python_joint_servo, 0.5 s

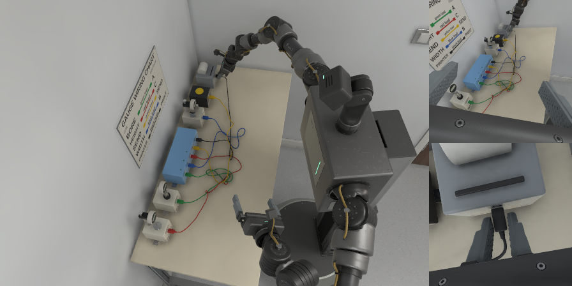R joints 69 77 -118 62 -15 10 -75, 447 -767 879, 46 -13 -88, -26 -96 0, 20. L joints 56 70 -16 143 -49 28 -101, 360 190 1330, 17 -92 -36, -91 0 -42, 110. Torso joints 850. Base. Camera 415 605 2345, 5 -53 -85, -100 4 -8
right.servo_j([1.206, 1.348, -2.063, 1.090, -0.257, 0.171, -1.307])
right.gripper.move(0.020)
left.servo_j([0.977, 1.226, -0.287, 2.494, -0.851, 0.484, -1.759])
left.gripper.move(0.110)
torso.move(0.850)
base.move(0.000, 0.000, 0.000)

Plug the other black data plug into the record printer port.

right.servo_j([1.261, 1.407, -2.052, 1.173, -0.315, 0.134, -1.344])
right.gripper.move(0.030)
left.servo_j([0.972, 1.232, -0.282, 2.498, -0.845, 0.486, -1.758])
base.move(0.000, 0.000, -0.001)
